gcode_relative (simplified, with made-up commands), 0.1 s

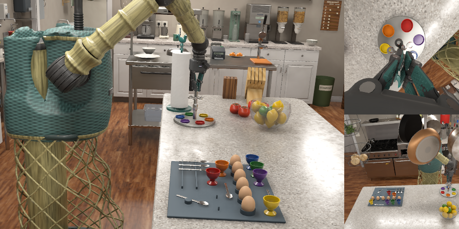R 576 276 188, -3 3 -100, -90 -44 1, 6. Base. Camera 750 -1898 665, -13 95 -28, 99 15 4

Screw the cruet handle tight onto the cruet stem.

G91 G1 X0.0 Y0.0 Z0.0 A0.0 B0.0 C0.0 S0.3
